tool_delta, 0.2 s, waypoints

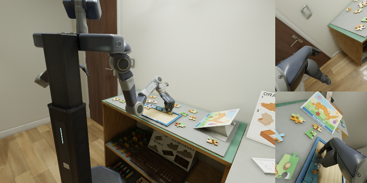R 252 478 996, 2 100 -2, 72 -3 -69, 4, tips 15 32 124, 16 57 126, 6 45 63, -10 43 56, -22 41 51. L -518 325 1365, 3 100 2, -76 4 -64, 96, tips 15 12 123, 21 -106 124, 4 -106 125, -13 -107 122, -28 -104 102. Base. Camera 518, 1 32 95, 100 -4 0

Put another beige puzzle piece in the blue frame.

R508500474500500499509t500495500i499509500m500499506r500498506l500498505 L500500500500500498500 B500500500
